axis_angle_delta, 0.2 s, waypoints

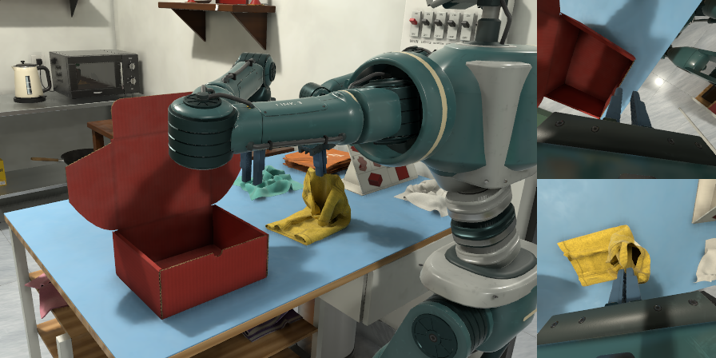R 448 -41 153, 3 -22 -97, 12 -97 23, 3. L 305 302 244, 1 1 -100, -95 -30 -1, 16. Base. Camera -428 869 570, 72 -60 -33, -63 -78 3

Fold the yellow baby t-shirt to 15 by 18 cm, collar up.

right position: -0.4 2.3 -0.8; rotation: -0.98 -0.21 0.00 1.6; gripper: 0.0
left position: 0.0 0.0 0.1
base: 0.0 0.0 0.0
